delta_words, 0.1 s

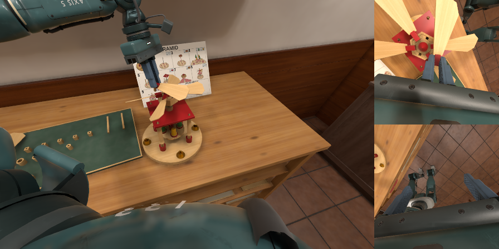R 402 18 138, 0 100 0, 92 0 -39, 110. L -99 244 419, 21 96 -16, -43 -6 -90, 11. Base. Head 23 46. Camera 552, 0 72 70, 100 0 0

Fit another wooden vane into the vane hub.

R right 0 tipaway 0 L right 43 down 10 away 4 cw 10 tipright 1 close 5 B500500500 E499500
